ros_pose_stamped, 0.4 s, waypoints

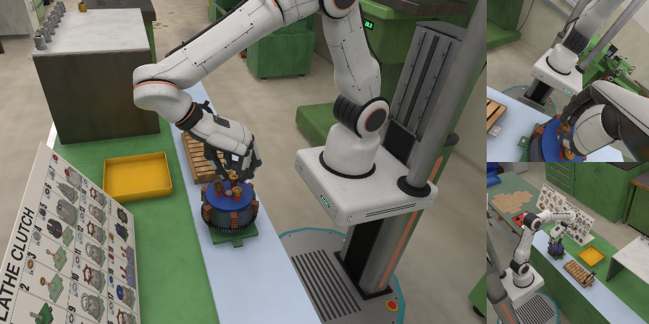R 452 65 977, -9 0 -100, -99 15 8, 18, tips 23 50 176, 34 88 178, 8 91 179, -14 59 83, -31 58 76. Base. Camera 643 704 1498, -26 -77 -59, -95 30 4
pose: {position: {x: 0.4519, y: 0.0648, z: 0.9770}, orientation: {x: 0.653, y: -0.756, z: -0.027, w: 0.033}}
gripper: {position: 0.0178}
thumb: {thumb_x: 0.0229, thumb_y: 0.0503, thumb_z: 0.1761}
index: {index_x: 0.0339, index_y: 0.0881, index_z: 0.1783}
middle: {middle_x: 0.0083, middle_y: 0.0906, middle_z: 0.1790}
ring: {ring_x: -0.0135, ring_y: 0.0593, ring_z: 0.0835}
little: {little_x: -0.0312, little_y: 0.0576, little_z: 0.0758}
base: {forward: 0.0000, left: 0.0000, turn_left: 0.000}

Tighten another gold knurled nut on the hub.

pose: {position: {x: 0.4524, y: 0.0719, z: 0.9879}, orientation: {x: 0.920, y: -0.390, z: -0.012, w: 0.037}}
gripper: {position: 0.0224}
thumb: {thumb_x: 0.0221, thumb_y: 0.0459, thumb_z: 0.1759}
index: {index_x: 0.0329, index_y: 0.0880, index_z: 0.1773}
middle: {middle_x: 0.0086, middle_y: 0.0911, middle_z: 0.1784}
ring: {ring_x: -0.0138, ring_y: 0.0587, ring_z: 0.0856}
little: {little_x: -0.0302, little_y: 0.0566, little_z: 0.0779}
base: {forward: 0.0001, left: 0.0004, turn_left: 0.000}
